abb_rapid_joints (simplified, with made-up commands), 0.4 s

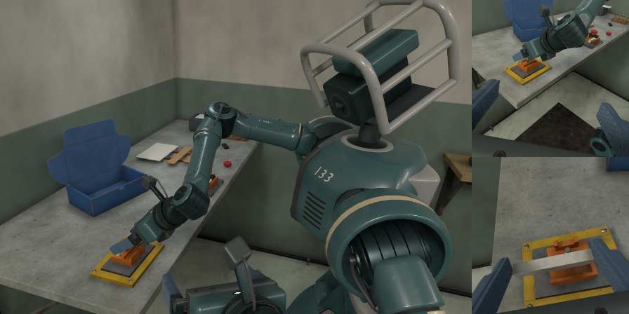R joints 102 4 -109 96 -130 87 112, 544 14 97, 77 -18 -62, -23 -97 0, 89. L joints -19 56 53 131 126 -76 138, 319 277 237, 43 -84 -34, -90 -41 -14, 110. Torso joints 337. Base. Camera 275 639 585, 3 -92 -39, -100 -5 4
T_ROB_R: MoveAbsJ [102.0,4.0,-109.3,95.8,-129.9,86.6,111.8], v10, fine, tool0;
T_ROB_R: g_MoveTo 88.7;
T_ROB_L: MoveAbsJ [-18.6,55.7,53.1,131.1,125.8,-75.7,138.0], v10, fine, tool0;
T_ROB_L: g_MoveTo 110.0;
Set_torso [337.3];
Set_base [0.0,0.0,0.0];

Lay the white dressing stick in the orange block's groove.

T_ROB_R: MoveAbsJ [99.1,2.5,-111.2,94.1,-132.4,85.7,113.6], v80, fine, tool0;
T_ROB_R: g_MoveTo 76.7;
Set_base [0.0,-0.3,0.0];
